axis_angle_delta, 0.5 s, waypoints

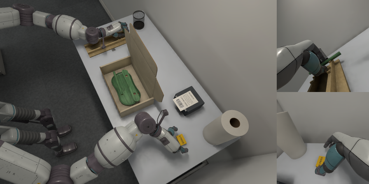R 844 -569 71, 64 -3 -77, -5 -100 0, 64, tips 22 1 153, 22 116 154, 9 55 93. L 889 273 44, 66 15 -74, -74 -3 -67, 17, tips 22 -37 153, 30 -76 154, 6 -73 155. Base. Camera 574 -627 992, 19 39 -90, 90 -43 0

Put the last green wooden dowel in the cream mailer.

right position: 0.0 0.0 0.0; gripper: 6.4; thumb: 0.0 0.1 0.1; middle: 0.0 0.0 0.0
left position: 0.0 0.0 0.3; rotation: -0.61 0.35 -0.71 0.4; gripper: 1.1; thumb: 0.0 -0.5 0.0; index: 0.0 0.5 0.0; middle: 0.0 0.0 -0.1
base: 0.0 0.0 0.0
